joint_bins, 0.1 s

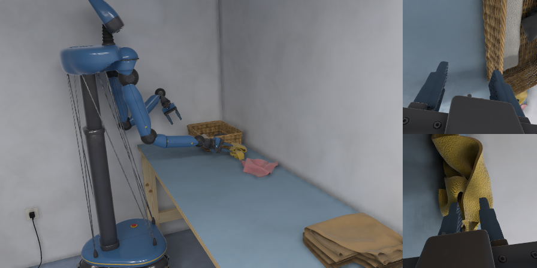R joints 4 7 75 4 -14 -95, 681 -253 58, 93 -5 -36, 35 -2 93, 28. L joints -6 0 132 8 -107 76, 466 147 190, 40 -18 -90, 82 -36 44, 61. Torso joints 725. Base. Camera -343 -2194 788, 38 88 -28, 91 -41 -5

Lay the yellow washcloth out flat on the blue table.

128 127 129 130 128 126 45 128 128 128 128 128 128 164 128 128 128 128
